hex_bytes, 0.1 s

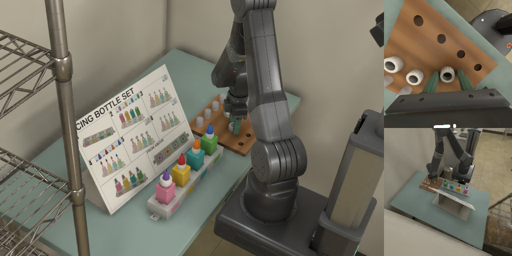R 224 1210 1420, 0 100 0, 17 0 -98, 46. Base. Camera 1242, 4 65 76, 100 -6 0

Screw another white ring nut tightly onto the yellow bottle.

8028057FB800800800C90800800800
